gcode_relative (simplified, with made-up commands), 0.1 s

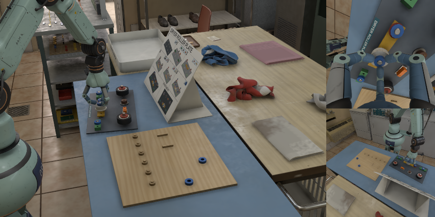R 357 344 908, 0 0 -100, 99 -13 0, 27, tips 0 -24 132, 17 9 132, -19 10 132. Base. Camera 260 -1212 1685, 20 86 -47, 97 -25 -4

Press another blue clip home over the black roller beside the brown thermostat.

G91 G1 X0.0 Y0.0 Z0.0 A0.0 B0.0 C0.0 S34.5
